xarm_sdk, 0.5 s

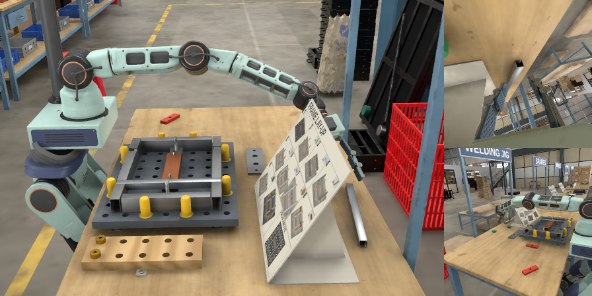R 806 -291 875, 31 -76 -57, 95 31 9, 58. Base. Camera 465 -1492 1523, 0 91 -42, 100 -1 -2
arm.set_servo_cartesian([806.2, -290.5, 875.4, 170.9, 54.9, 100.9])
arm.set_gripper_position(355)
base.move(0.0, 0.0, 0.0)

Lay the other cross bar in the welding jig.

arm.set_servo_cartesian([808.3, -293.3, 850.9, 170.9, 54.9, 100.4])
base.move(-0.1, -0.2, 0.0)
